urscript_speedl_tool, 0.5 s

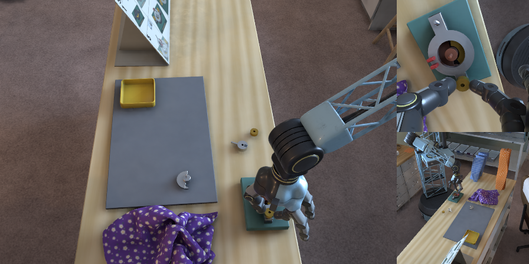R 194 881 425, -1 100 0, 93 1 -38, 19, tips 0 -23 176, 30 96 176, 0 20 178, -30 94 176. Camera 952, 1 80 60, 100 -2 0

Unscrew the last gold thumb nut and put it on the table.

speedl(in_tool([0.000, 0.001, -0.001, 0.00, 0.00, 0.00]), a=5)
rq_move(214)
set_thumb([0.000, -0.020, 0.004])
set_index([0.000, 0.002, 0.000])
set_middle([0.000, 0.027, 0.007])
set_ring([0.000, 0.000, 0.000])
